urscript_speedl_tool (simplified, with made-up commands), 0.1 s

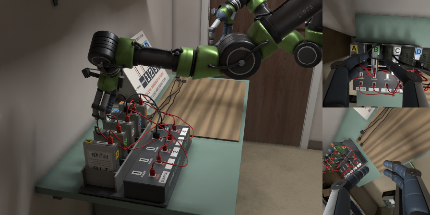R 214 368 1379, -33 92 -19, 70 38 60, 32, tips 0 -25 145, 12 24 146, -12 24 147. L -179 469 965, -22 97 5, 30 2 95, 36, tips 0 27 146, 12 -26 147, -12 -27 147. Base. Camera 690, -1 43 90, 100 2 0

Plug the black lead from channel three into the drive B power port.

right: speedl(in_tool([0.000, 0.000, 0.000, 0.00, 0.00, 0.00]), a=5)
right: rq_move(190)
right: set_thumb([0.000, 0.000, 0.000])
right: set_index([0.000, 0.000, 0.000])
right: set_middle([0.000, 0.000, 0.000])
left: speedl(in_tool([-0.029, 0.003, -0.006, -0.03, -0.19, -0.46]), a=5)
left: rq_move(181)
left: set_thumb([0.000, 0.000, 0.000])
left: set_index([0.000, 0.000, 0.000])
left: set_middle([0.000, 0.000, 0.000])
set_base([0.000, 0.000, 0.00])
